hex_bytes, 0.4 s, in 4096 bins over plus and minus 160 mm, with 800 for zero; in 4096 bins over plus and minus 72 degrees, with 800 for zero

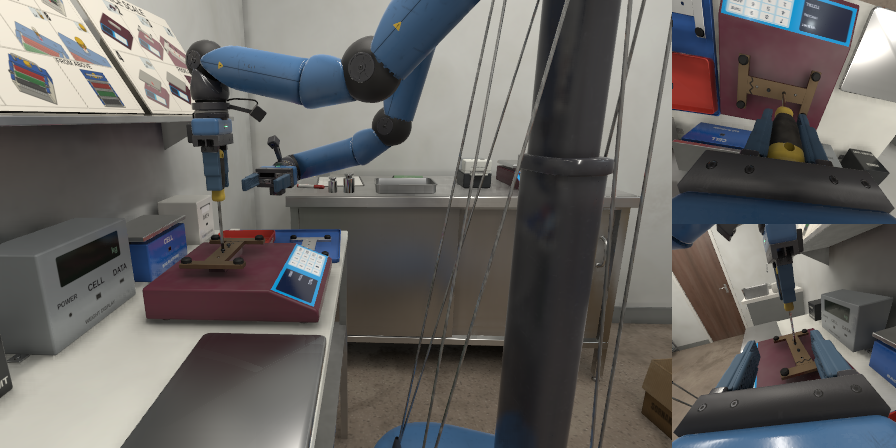R -178 152 976, -24 6 -97, -97 0 24, 70. L -234 121 812, 0 100 0, -4 0 -100, 32. Base. Camera 363, 0 25 97, 100 1 0

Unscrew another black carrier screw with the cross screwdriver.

8008008008008008004117FE7FC7FF803803457FFF800800800
